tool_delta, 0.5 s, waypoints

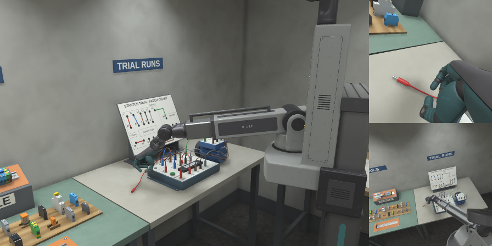R -205 598 1312, 0 99 -14, -96 4 29, 1, tips 18 33 104, 19 63 105, 6 36 86, -8 31 78, -18 33 71. Base. Camera 667, 0 26 97, 100 1 0

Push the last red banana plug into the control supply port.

R506512536497517490501t500500500i500501500m500500500r499500500l500500500 B500500500
